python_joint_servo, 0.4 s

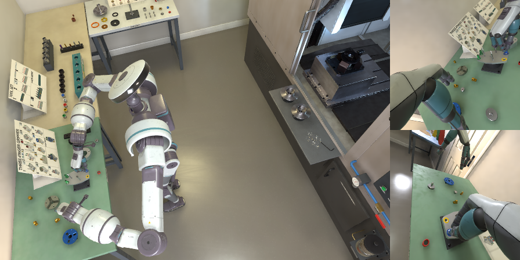R joints 60 44 -77 125 44 -62 32, 486 8 114, -2 0 -100, 64 76 -1, 0, tips 21 49 154, 25 66 155, 9 54 90. L joints 41 77 -45 122 71 -51 8, 542 328 195, 1 0 -100, -82 57 -1, 119, tips 21 14 152, 30 -130 154, 6 -130 154. Torso joints 567. Base. Camera -76 993 1805, -11 -52 -84, -96 28 -5
right.servo_j([1.050, 0.767, -1.340, 2.188, 0.763, -1.077, 0.551])
right.gripper.move(0.000)
right.move_thumb(0.021, 0.049, 0.154)
right.move_index(0.025, 0.066, 0.155)
right.move_middle(0.009, 0.054, 0.090)
left.servo_j([0.724, 1.344, -0.783, 2.130, 1.232, -0.883, 0.141])
left.gripper.move(0.119)
left.move_thumb(0.021, 0.014, 0.152)
left.move_index(0.030, -0.130, 0.154)
left.move_middle(0.006, -0.130, 0.154)
torso.move(0.567)
base.move(0.000, 0.000, 0.000)

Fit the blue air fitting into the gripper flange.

right.servo_j([1.073, 0.779, -1.326, 2.203, 0.805, -1.088, 0.535])
right.move_thumb(0.021, 0.053, 0.153)
right.move_index(0.025, 0.063, 0.154)
right.move_middle(0.009, 0.054, 0.085)
